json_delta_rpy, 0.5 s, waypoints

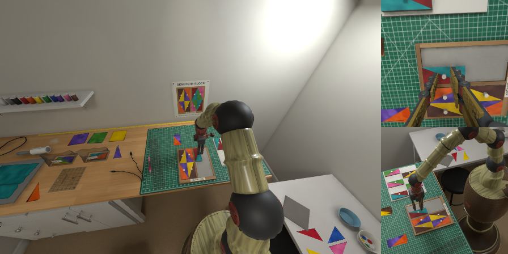R 589 -74 70, -1 0 -100, -99 16 1, 28. Base. Camera 58 167 863, 69 -22 -69, -30 -95 0

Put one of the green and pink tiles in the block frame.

{"arm": {"position": {"x": -67.8, "y": -188.8, "z": -2.8}, "rotation": {"roll": 0.0, "pitch": 0.1, "yaw": 0.0}}}
